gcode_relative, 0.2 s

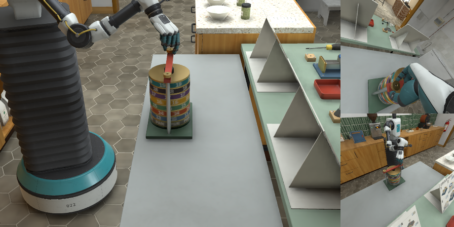R 511 -507 269, -1 0 -100, 55 -84 -1, 18, tips 17 24 124, 15 70 126, 6 45 63, -10 43 56, -22 42 51. Base. Camera 168 -1889 878, 20 82 -54, 97 -25 -2

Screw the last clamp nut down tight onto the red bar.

G91 G1 X0.5 Y0.2 Z-0.2 A0.0 B0.1 C23.7 S19.6
M100 (thumb) -1.1 -0.7 0.0
M100 (middle) 0.0 -1.3 5.3
M100 (ring) 0.5 -1.5 3.3
M100 (little) 0.1 -1.5 3.1
